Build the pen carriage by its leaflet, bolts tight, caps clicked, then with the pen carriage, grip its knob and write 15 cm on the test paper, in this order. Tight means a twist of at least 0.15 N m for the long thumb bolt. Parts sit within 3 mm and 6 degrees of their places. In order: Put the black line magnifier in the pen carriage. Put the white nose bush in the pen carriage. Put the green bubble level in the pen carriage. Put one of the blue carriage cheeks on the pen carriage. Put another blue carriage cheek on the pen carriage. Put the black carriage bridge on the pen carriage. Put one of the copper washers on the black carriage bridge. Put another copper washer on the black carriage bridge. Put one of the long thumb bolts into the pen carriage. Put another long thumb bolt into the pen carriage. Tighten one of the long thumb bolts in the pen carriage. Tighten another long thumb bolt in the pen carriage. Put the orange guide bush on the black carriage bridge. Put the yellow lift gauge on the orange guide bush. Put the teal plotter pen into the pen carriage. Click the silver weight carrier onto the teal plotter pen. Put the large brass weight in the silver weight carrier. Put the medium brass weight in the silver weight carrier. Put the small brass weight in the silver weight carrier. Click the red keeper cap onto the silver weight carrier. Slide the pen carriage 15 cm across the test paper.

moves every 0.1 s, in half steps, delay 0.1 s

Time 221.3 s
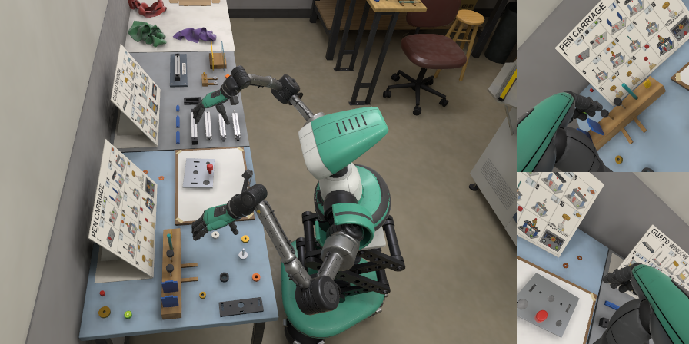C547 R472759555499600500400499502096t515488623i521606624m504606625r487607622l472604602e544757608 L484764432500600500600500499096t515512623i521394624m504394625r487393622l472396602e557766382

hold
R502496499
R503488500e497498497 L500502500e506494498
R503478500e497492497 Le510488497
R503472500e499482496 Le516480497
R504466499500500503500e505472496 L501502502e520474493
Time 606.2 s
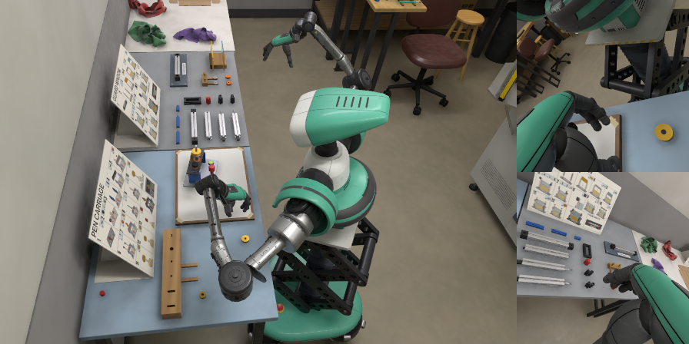C547 R536739634500600500408500538096t515488623i521606624m504606625r487607622l472604602e619749614 L499801478500600500415500448042t515482624i524424625m507425625r490460566l479461560e500764390

L523522468499540498500
L519520473499540498500
L516520476500538500500
L516528476500536500500
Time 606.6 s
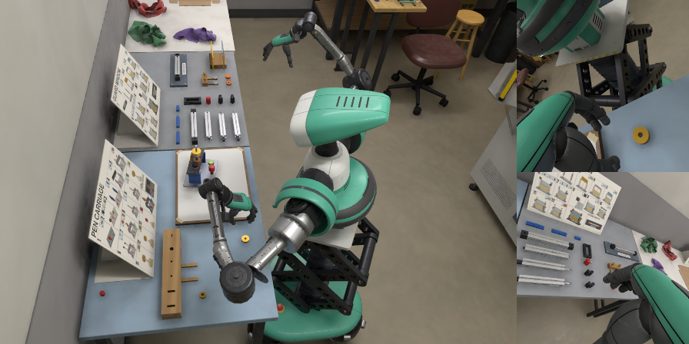C547 R536739634500600500408500538096t515488623i521606624m504606625r487607622l472604602e619749614 L503805471500600500404500474042t515482624i524424625m507425625r490460566l479461560e501765390

L519540473500534500500
L517542477498528501500
L508530488498518501500
L502516496500510500500
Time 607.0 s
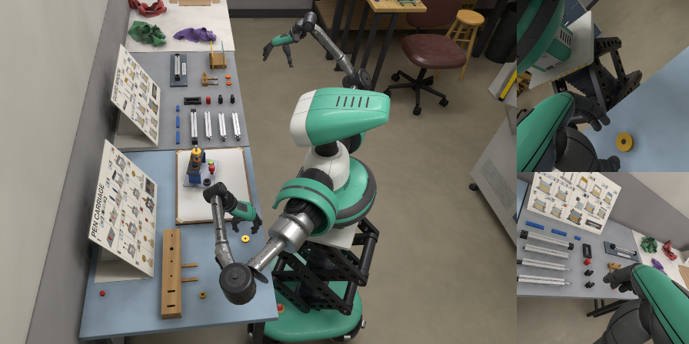C547 R536739634500600500408500538096t515488623i521606624m504606625r487607622l472604602e619749614 L507813466500600500400500498042t515482624i524424625m507425625r490460566l479461560e502767390

L500508500
L500502500500502500500
hold
hold
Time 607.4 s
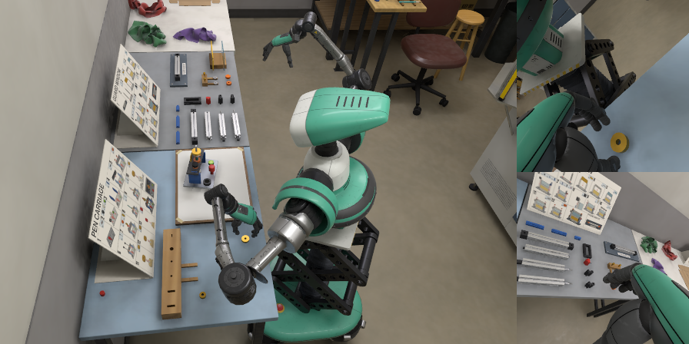C547 R536739634500600500408500538096t515488623i521606624m504606625r487607622l472604602e619749614 L507815466500600500400500502042t515482624i524424625m507425625r490460566l479461560e501768390

L499506498
L499516496
L499522493
L500524494
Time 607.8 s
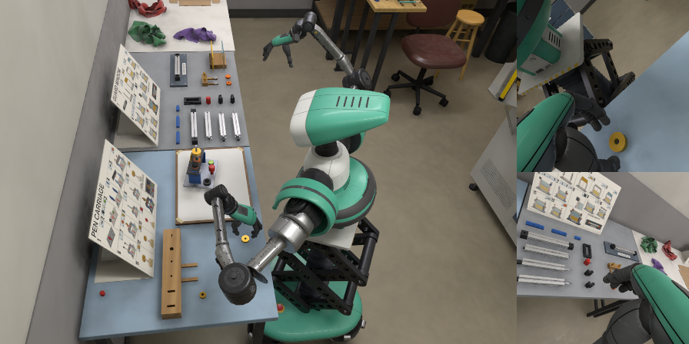C547 R536739634500600500408500538096t515488623i521606624m504606625r487607622l472604602e619749614 L507817466500600500400500502042t515482624i524424625m507425625r490460566l479461560e502768390

L499522496
L500518497
L502510499
hold
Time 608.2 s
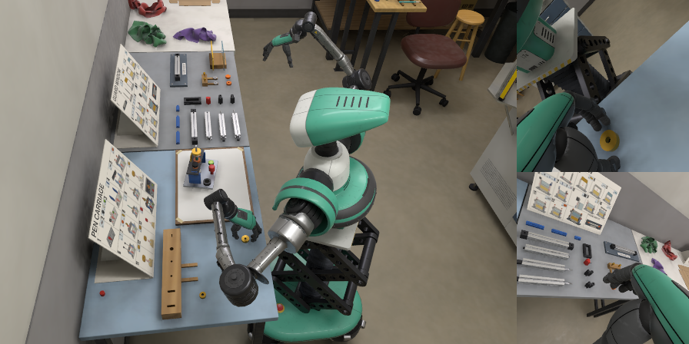C547 R536739634500600500408500538096t515488623i521606624m504606625r487607622l472604602e619749614 L507821465500600500400500502042t515482624i524424625m507425625r490460566l479461560e503769390

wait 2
L500500500
L500502500
Lt500495500i500506500m500505500
Lt500490500i500512500m500510500
Lt500489501i500513500m500511501
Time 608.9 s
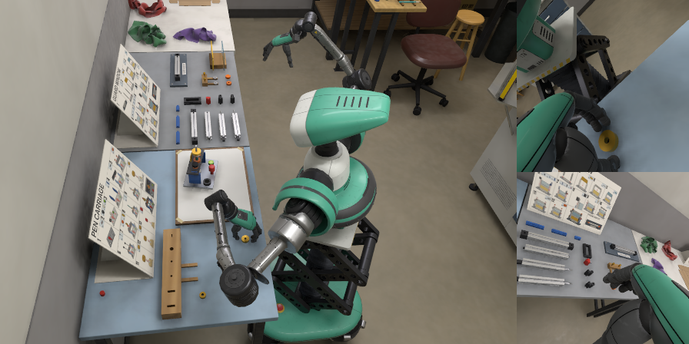C547 R536739634500600500408500538096t515488623i521606624m504606625r487607622l472604602e619749614 L507821465500600500400500502034t515478624i524429626m507429625r490460566l479461560e503769390

Lt500490500i499506499m500510500
Lt500496500i499506500m500502500
Lt500497499i499503500m499501499l500500499
Lt500493498i499505499m499503498r500499498l500499498
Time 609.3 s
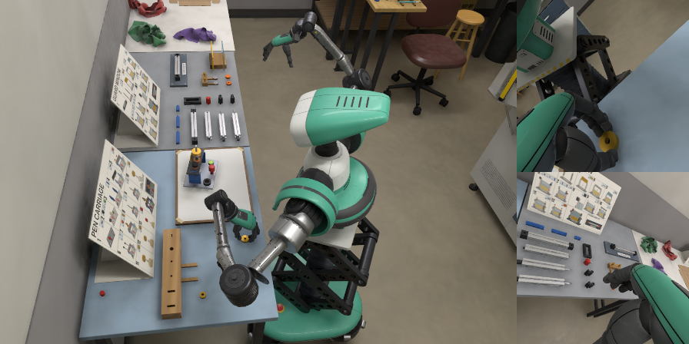C547 R536739634500600500408500538096t515488623i521606624m504606625r487607622l472604602e619749614 L507821465500600500400500502023t515473625i524436626m506435626r490460566l479461559e503769390

Lt501489497i499506498m499506498r500500497l501500497
Lt501489497m500505498r500500497l501499497
Lt501488497i499507498m500506498r500500497
Lr500500497l501500498
Lr500500497l500500498
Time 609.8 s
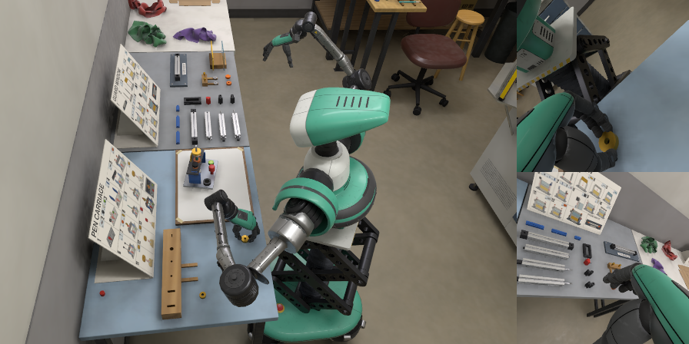C547 R536739634500600500408500538096t515488623i521606624m504606625r487607622l472604602e619749614 L507821465500600500400500502022t515473624i524436626m506436625r490460562l479460556e503769390

hold
L500500500r500500497l500500498
L500486500500496500500
L497468503500494500500r500499497l500499498
L489450515500488500500
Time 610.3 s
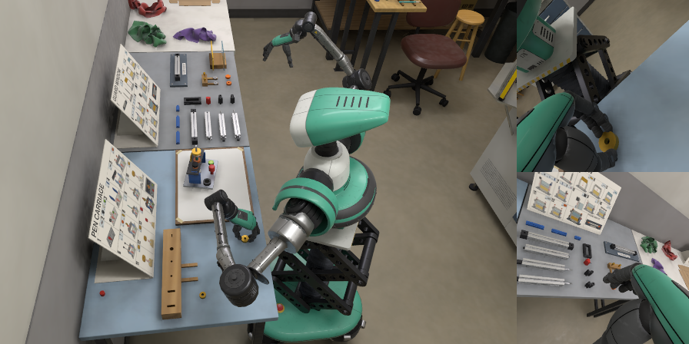C547 R536739634500600500408500538096t515488623i521606624m504606625r487607622l472604602e619749614 L507820465500600500400500500022t515473624i524436626m506436625r490460558l479460553e503768389

L479442531500480500500
L469444547500470500500r499499499l500499499
L460450558500464500500
L453450569500460500500
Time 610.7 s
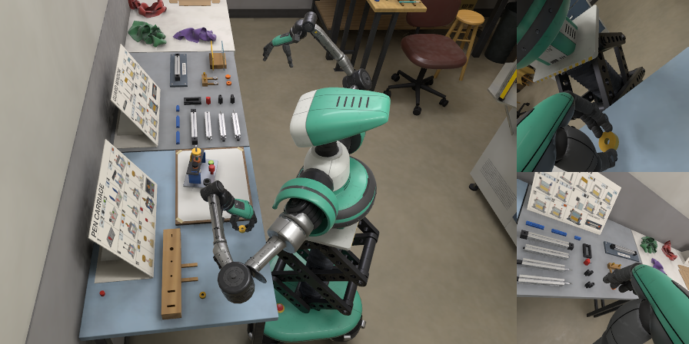C547 R536739634500600500408500538096t515488623i521606624m504606625r487607622l472604602e619749614 L502809472500600500401500484022t515473624i524436626m506436625r490459557l478459551e498768394

L447446579500460500500t500488497r500498499
L445444583500460500500
L443444585500460500500e456498563
L443446585501458502500e461490559
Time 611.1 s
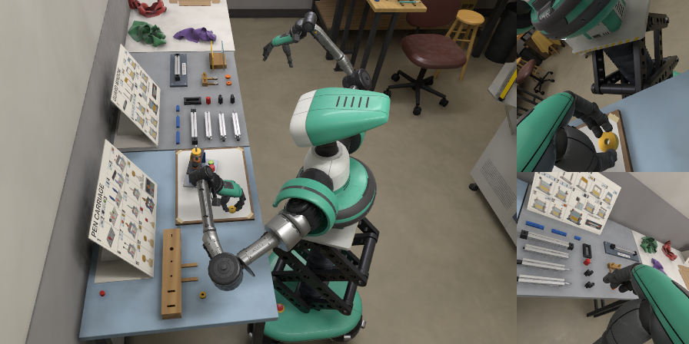C547 R536739634500600500408500538096t515488623i521606624m504606625r487607622l472604602e619749614 L493799485500600499408500461021t514473624i524436626m506436625r490457556l478458551e492770402

L443448585501458502500e465488561
L443452585501460502500e468486564
L442454586501460502500
L439456589501460502500
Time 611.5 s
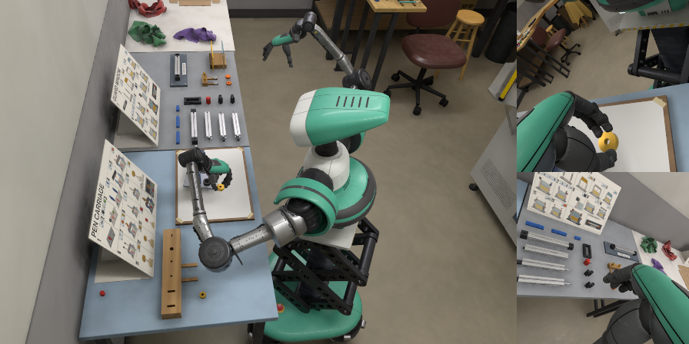C547 R536739634500600500408500538096t515488623i521606624m504606625r487607622l472604602e619749614 L481789502501600499423500437021t514473624i524437626m506436625r490457556l478459551e484768415

L437456590501460502500
L437460593501460502500
L439464591501458502500
L440466587500458503500
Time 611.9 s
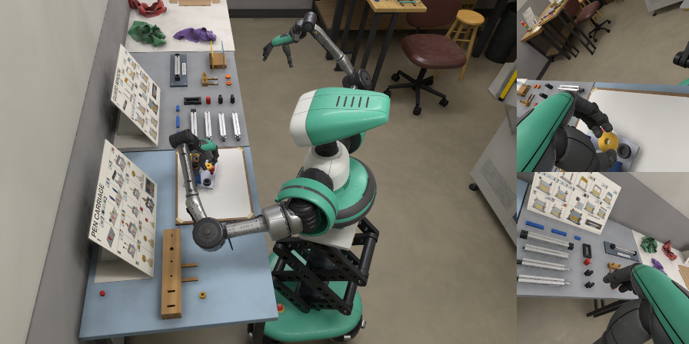C547 R536739634500600500408500538096t515488623i521606624m504606625r487607622l472604602e619749614 L467779522501600499446500416021t514473624i524437626m506436625r490457556l478459551e478763434

L442468580501460504500e492464562
L453474566501464504500e496468545
L465484548503472503500
L474494535501482502500
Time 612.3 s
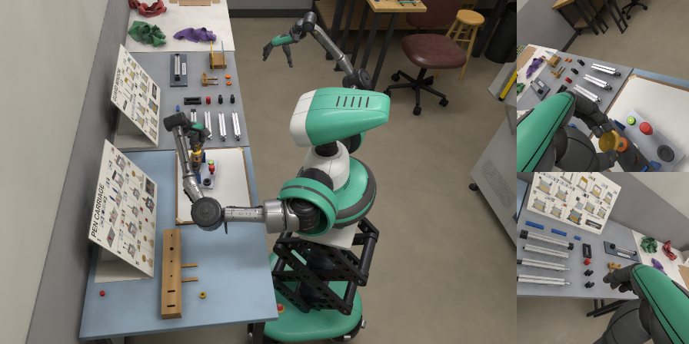C547 R536739634500600500408500538096t515488623i521606624m504606625r487607622l472604602e619749614 L458774536501600499467500406021t514473624i524437626m506436625r490457556l478459551e477757444

L479500525501490502500
L489502515
hold
hold
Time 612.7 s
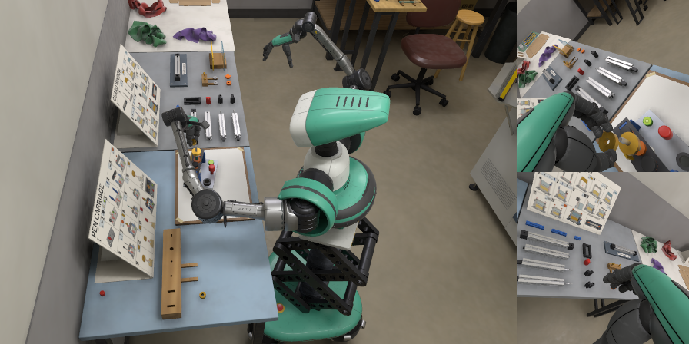C547 R536739634500600500408500538096t515488623i521606624m504606625r487607622l472604602e619749614 L454773542501600500476500403021t514473624i524437626m506436625r490457556l478459551e477756449

hold
L502500499
L506500500
L509502498
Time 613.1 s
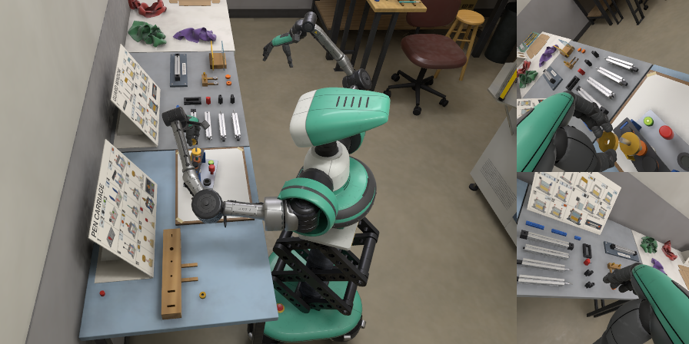C547 R536739634500600500408500538096t515488623i521606624m504606625r487607622l472604602e619749614 L454773542500600500476500403021t514473624i524437626m506436625r490457556l478459551e477756449

L510504497
L510506497t502488497
L509508498
L507510499
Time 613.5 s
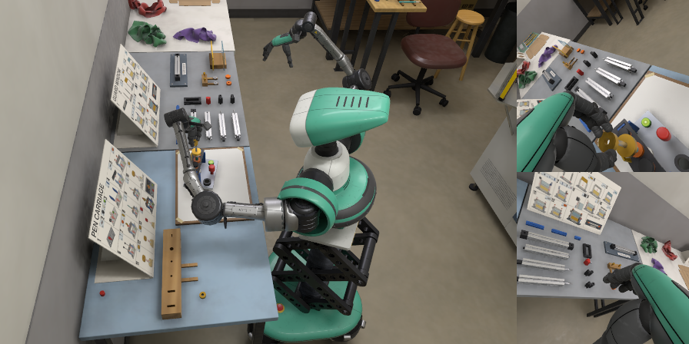C547 R536739634500600500408500538096t515488623i521606624m504606625r487607622l472604602e619749614 L456774541500600500476500403021t514473624i524437626m506436625r490457556l478459551e477757447

L507508499
L506508498
L504506499
L501506502
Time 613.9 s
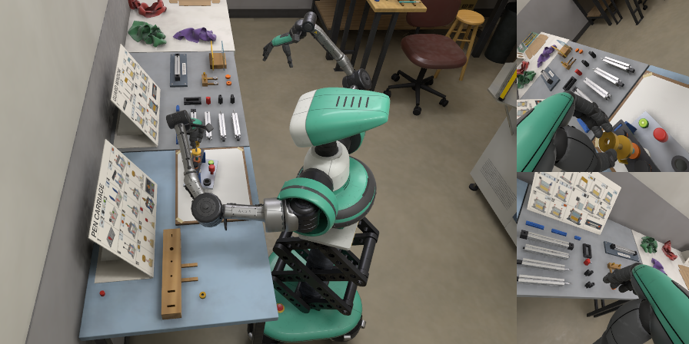C547 R536739634500600500408500538096t515488623i521606624m504606625r487607622l472604602e619749614 L457776541500600500476500403021t514473624i524436626m506436625r490457556l478459551e477758446

L500504503
L498504501
L500504500
hold
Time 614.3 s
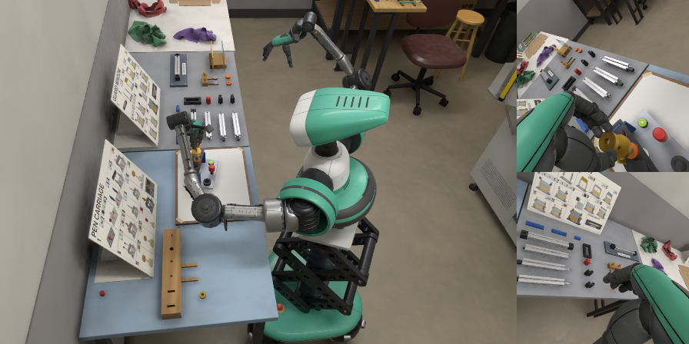C547 R536739634500600500408500538096t515488623i521606624m504606625r487607622l472604602e619749614 L457777542500600500476500403021t514473624i524436626m506436625r490457556l478459551e477759446

L502504499
hold
L500504500
L500502500
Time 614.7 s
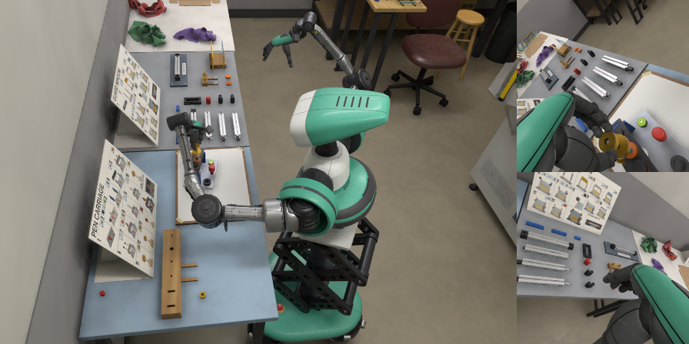C547 R536739634500600500408500538096t515488623i521606624m504606625r487607622l472604602e619749614 L457778541500600500476500403021t514473624i524436626m506436625r490457556l478459551e477759446

hold
hold
L500510500
L500520500
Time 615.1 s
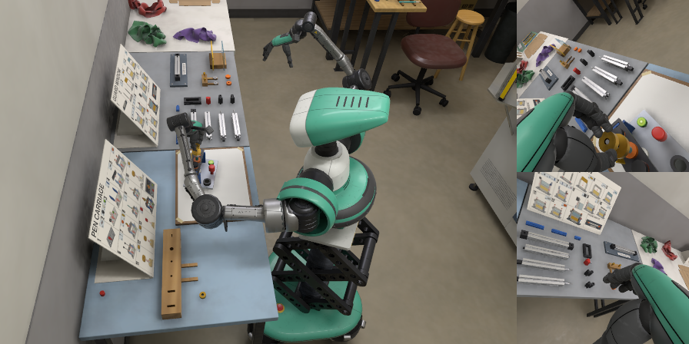C547 R536739634500600500408500538096t515488623i521606624m504606625r487607622l472604602e619749614 L457779542500600500476500403021t514473624i524436626m506436625r490457556l478459551e477760446

L498528501
L498524501
L500516500
hold
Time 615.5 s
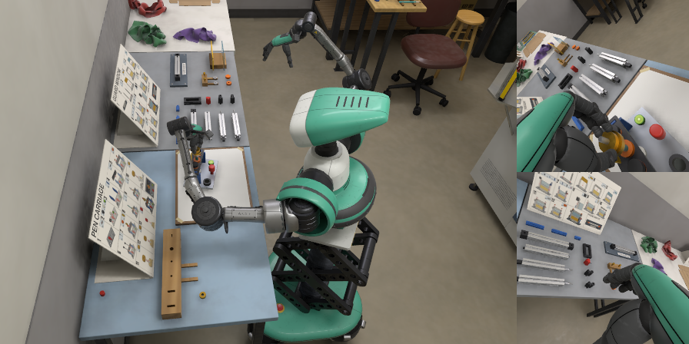C547 R536739634500600500408500538096t515488623i521606624m504606625r487607622l472604602e619749614 L457784542500600500476500403021t514473624i524436626m506436625r490457556l478459551e477762446

hold
L500502500
hold
Lt501494498i500503499m500503499
Lt500501500i500500501m500501500
Li500499500m500499500
Lt500501500i500498500m500498500
Lt500501500i500497499m500497500
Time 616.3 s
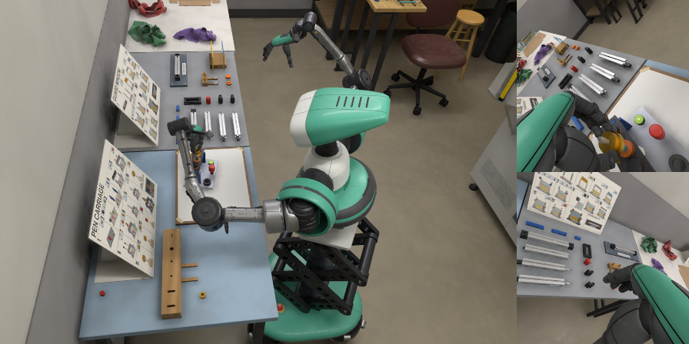C547 R536739634500600500408500538096t515488623i521606624m504606625r487607622l472604602e619749614 L457784542500600500476500403024t514475624i524436626m506435625r490457556l478459551e477762446

Lt500502500i500497500m500496500
Lt500506500i500493500m500492501r500502504l500501501
Lt501504500l501502505
Lm500496500r500502507l500501504
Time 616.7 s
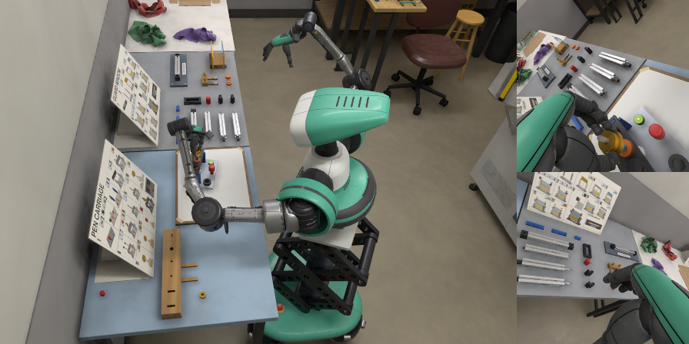C547 R536739634500600500408500538096t515488623i521606624m504606625r487607622l472604602e619749614 L457784542500600500476500403034t514478624i524430626m506429625r490458558l478459552e477762446

Ll500501503
L500490500r500500504l500500502
L500476500r500500502
L500452497500498500500r500500502l501500502
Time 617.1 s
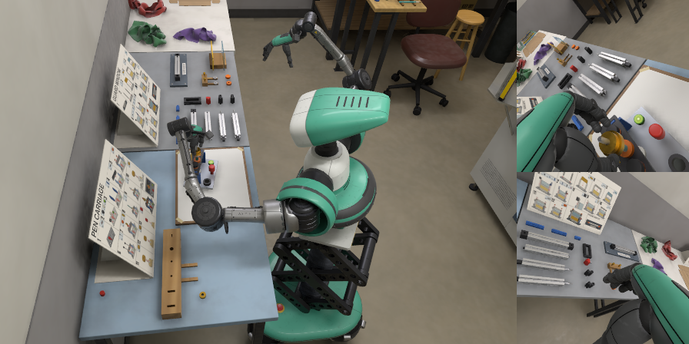C547 R536739634500600500408500538096t515488623i521606624m504606625r487607622l472604602e619749614 L457783542500600500476500403037t515479624i524427626m506427625r490459564l478460556e477761446

L501432489e496462498
L505436462500496500500r500500502l500500502
L509464424500494500500l500500502
L510496394500494500500m500501500
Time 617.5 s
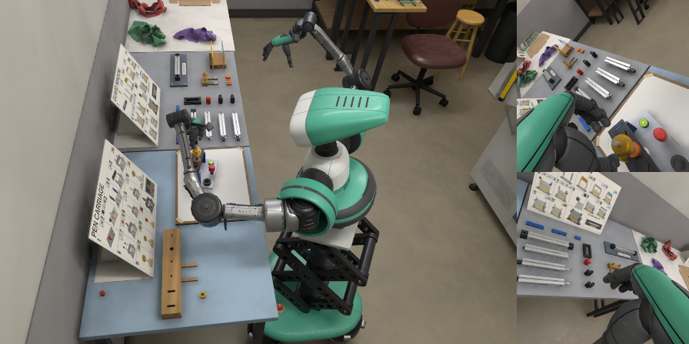C547 R536740634500600500408500538096t515488623i521606624m504606625r487607622l472604602e619749614 L457773539500600500477500403037t515479624i524427626m506427625r490459565l479461558e477756444

L511514383500494500500
L511522383499494498500
L514524386
L514526386499496498500t500499500e543506390
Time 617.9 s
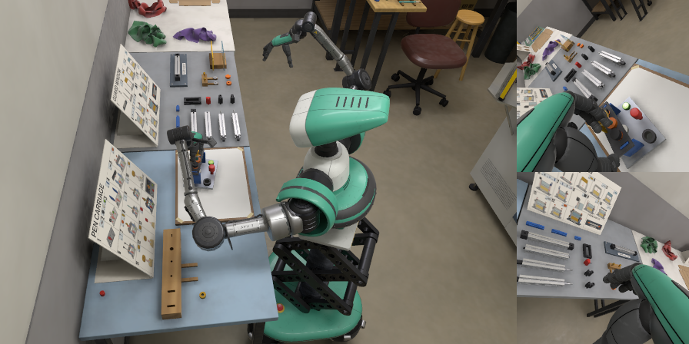C547 R536739634500600500408500538096t515488623i521606624m504606625r487607622l472604602e619749614 L459774517499600501482500402037t515479624i524427626m506428625r490459566l478461559e480760423

L512526385499496498500e553500389
L512528385499496498500e563496394
L512530385499496498500e571490401
L512532387499496498500e580480403
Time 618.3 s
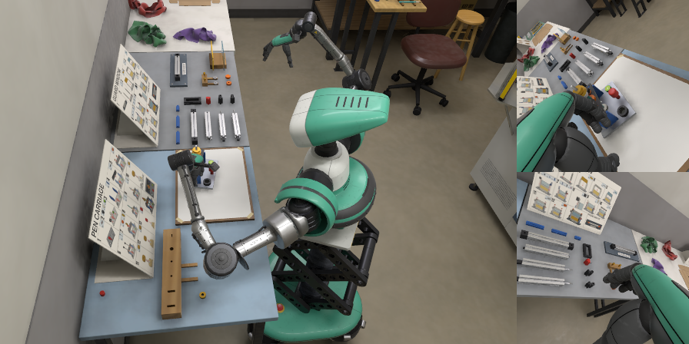C547 R536739634500600500408500538096t515488623i521606624m504606625r487607622l472604602e619749614 L462779495499600500485500401036t515479624i524427626m506428625r490459566l478461560e490761401

L512536387499494498500
L511536389
L512538387499496498500
L512540390499496498500i500501500
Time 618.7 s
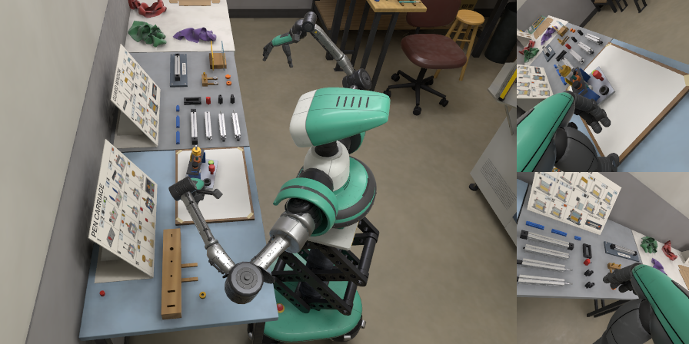C547 R536739634500600500408500538096t515488623i521606624m504606625r487607622l472604602e619749614 L465786472499600500488500401036t515479624i524427626m506428625r490459566l478461560e508755383

L512542390499494498500
L510544392499494498500
L510544392500494500500
L512546393500496500500e571468485
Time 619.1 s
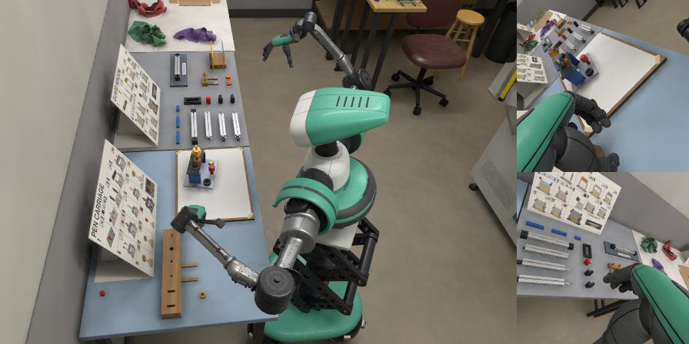C547 R536739634500600500408500538096t515488623i521606624m504606625r487607622l472604602e619749614 L468795448500600500492500400036t515479624i524428626m506428625r490459566l478461560e530741373

L512548393499496498500
L512548393499496498500
L510548392497494500500
L511544399
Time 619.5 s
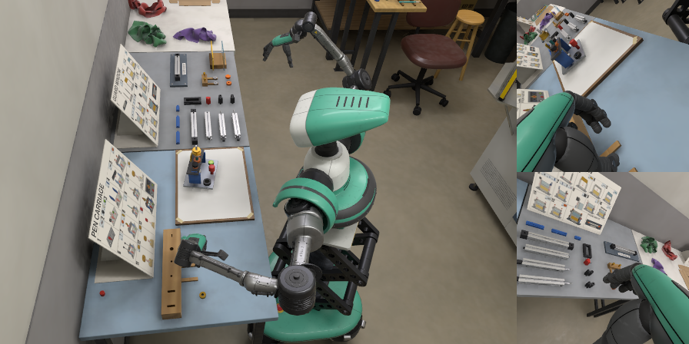C547 R536739634500600500408500538096t515488623i521606624m504606625r487607622l472604602e619749614 L470804429500600501495501400036t515479624i524428626m506428625r490459566l478461560e539738372

L510542410497496500500
L509536430500496500500
L505530454
L502520475
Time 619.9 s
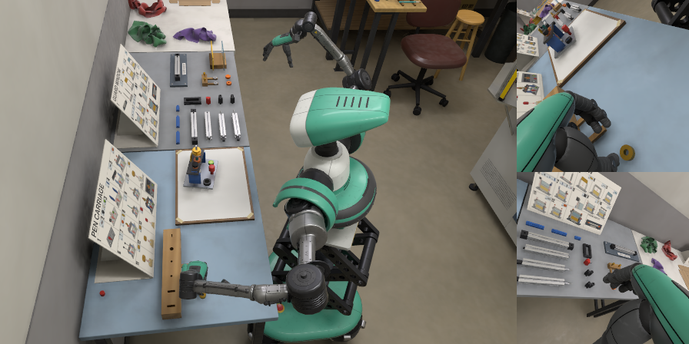C547 R536739634500600500408500538096t515488623i521606624m504606625r487607622l472604602e619749614 L472812411500600501498501400036t515479624i524428626m506428625r490459566l478461560e544736372

hold
hold
hold
hold
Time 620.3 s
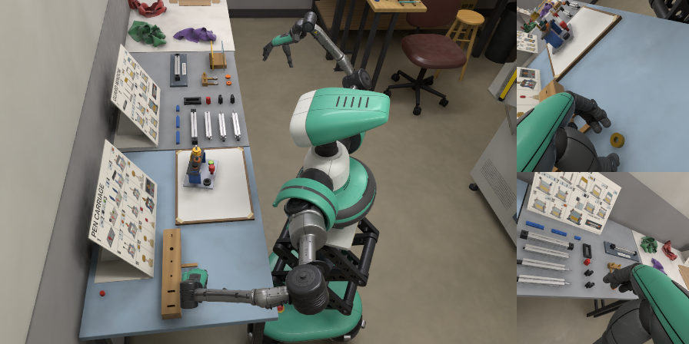C547 R536739634500600500408500538096t515488623i521606624m504606625r487607622l472604602e619749614 L472815408500600501498501400036t515479624i524428626m506428625r490459566l478461560e544737372

L501508502
L504516505
L505522506
L504524505
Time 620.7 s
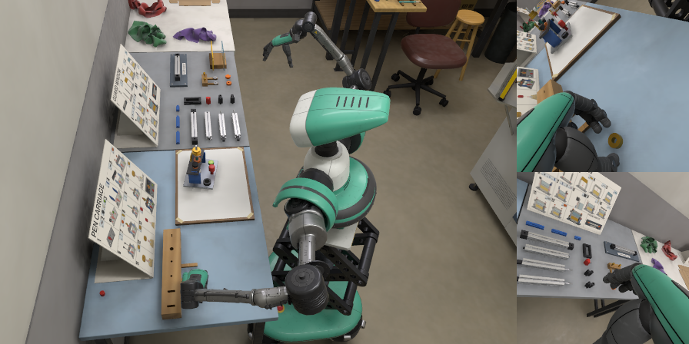C547 R536739634500600500408500538096t515488623i521606624m504606625r487607622l472604602e619749614 L473817408500600500498500400036t515479624i524428626m506428625r490459566l478461560e544737372

L503522503
L501518502
L500510500
L500504500
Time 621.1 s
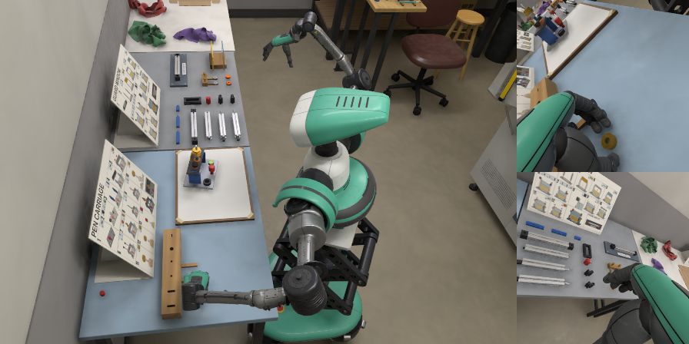C547 R536739634500600500408500538096t515488623i521606624m504606625r487607622l472604602e619749614 L473821409500600501498501400036t515479624i524428626m506428625r490459566l478461560e543738372

hold
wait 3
Lt500495500i500506500m500505500
L500504500t500489500i500512500m500511500
Lt500488500i500513500m500512500
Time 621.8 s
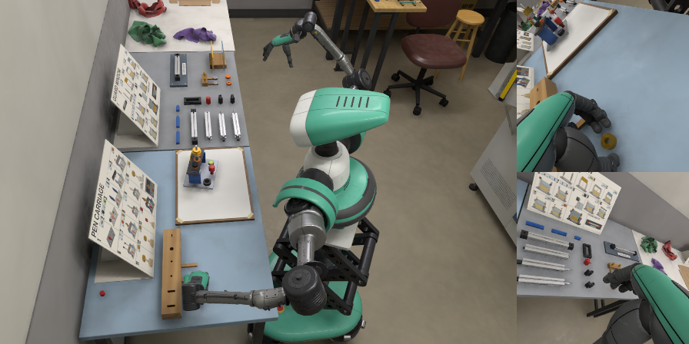C547 R536739634500600500408500538096t515488623i521606624m504606625r487607622l472604602e619749614 L473821409500600501498501400031t515476624i524430626m506430625r490459566l478461560e543738372

L500502497t500489500i499507499m500510500
Lt500496500i499506499
Lt500498499i499504499m500501499r500500499
Lt500494497i499507498m500503497r500500498l501500498
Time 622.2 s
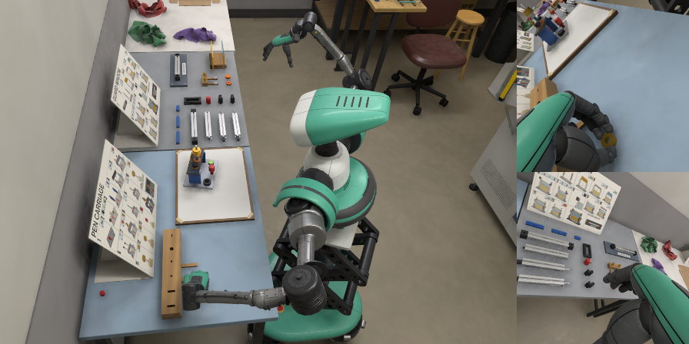C547 R536739634500600500408500538096t515488623i521606624m504606625r487607622l472604602e619749614 L473821409500600501498501400015t515469625i524438626m506439626r490459566l478461560e543738372

Lt501489496i499507498m500505497r500500497
Lr500500497l501500497
Lt502488497i499507498r500500497
Lr500500497l500500498
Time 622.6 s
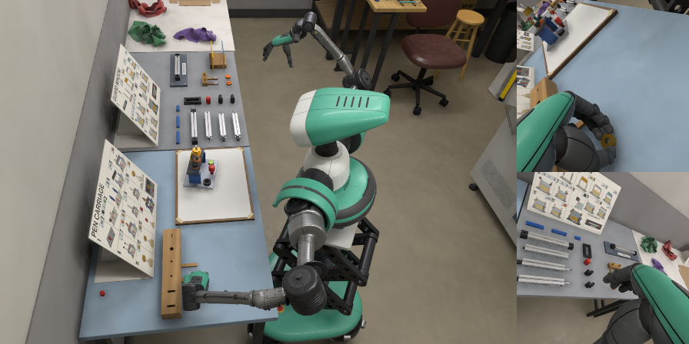C547 R536739634500600500408500538096t515488623i521606624m504606625r487607622l472604602e619749614 L473821409500600501498501400014t515469624i524439626m506439625r490459564l479461557e543738372

Lr500500497l500500498
hold
L500500500r500500497l500499498
L500488503
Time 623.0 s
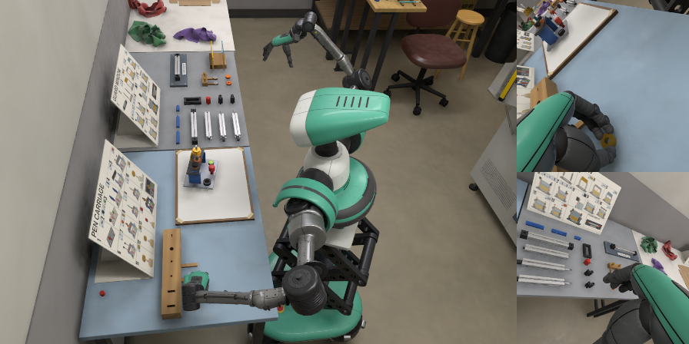C547 R536739634500600500408500538096t515488623i521606624m504606625r487607622l472604602e619749614 L473821409500600501498501400014t515468624i524440626m506439625r490460560l479460554e543738372

L499474511499498498500r500499497l500499498
L495462538500490500500
L492458565500484500500
L488454588500480500500r499499499l500499499
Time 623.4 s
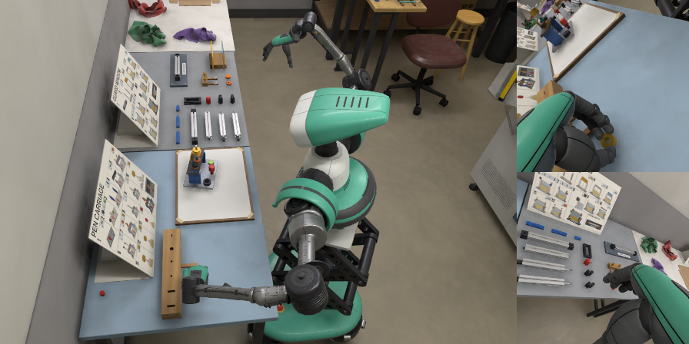C547 R536739634500600500408500538096t515488623i521606624m504606625r487607622l472604602e619749614 L472815415500600500504500400014t515468624i524440626m506439625r490459557l478459552e544736372

L488452600500478500500
L488450607501476502500
L487448608501476502500r500499499l500500499
L487448608503476500500
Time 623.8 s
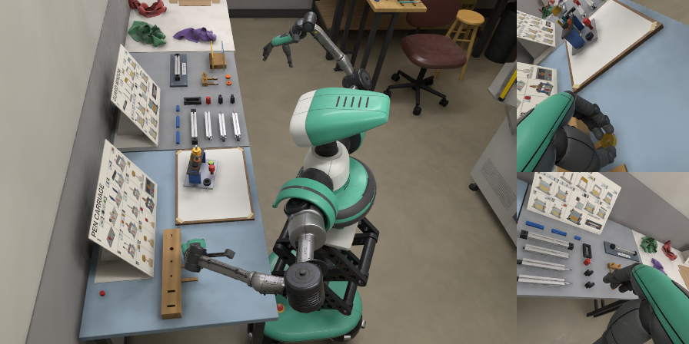C547 R536739634500600500408500538096t515488623i521606624m504606625r487607622l472604602e619749614 L470806433500600500518500402014t515468624i524440626m506439625r490458556l478458551e542735372

L487450608503476500500
L487452608503476500500
L488452610503476500500
L488454610502476499500
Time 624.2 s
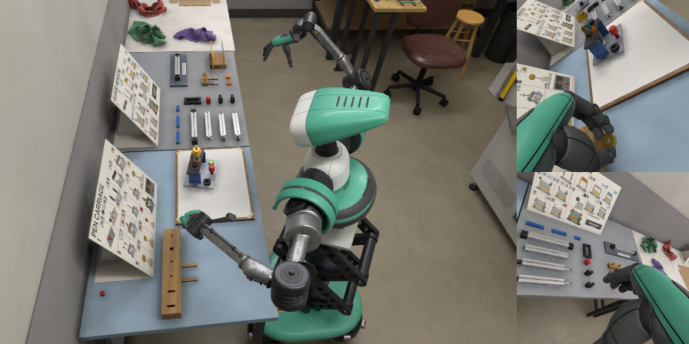C547 R536739634500600500408500538096t515488623i521606624m504606625r487607622l472604602e619749614 L467796455500600500534500406014t515468624i524440626m506439625r490457556l478458551e534736373

L489456611500476500500
L487460611500476500500
L485460612501476502500
L484462614501476502500e383602600
